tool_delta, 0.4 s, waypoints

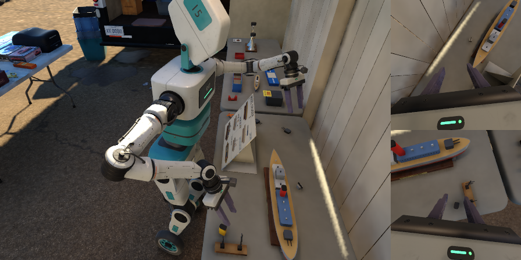R 136 880 582, 40 91 -11, -48 10 -87, 52. L 518 699 1096, 22 91 -35, -84 0 -54, 70. Base. Camera 1016, 0 61 79, 100 0 0

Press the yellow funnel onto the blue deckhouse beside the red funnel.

R440500536484496508500 L500500500 B500500500
